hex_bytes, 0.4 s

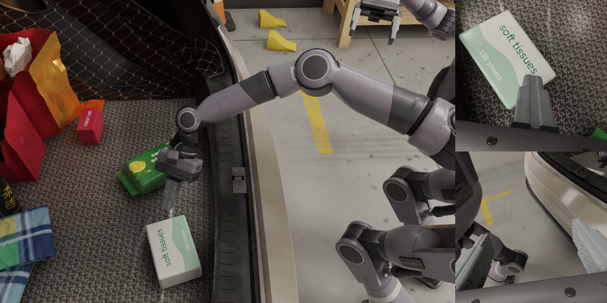R 391 565 950, -31 37 -87, -95 -6 31, 94. L -137 765 534, -28 77 -57, -91 -2 42, 0. Camera 886, 0 74 68, 100 0 0

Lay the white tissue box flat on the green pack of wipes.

8008008008008008000006F18349D17FC82E7F1FFF
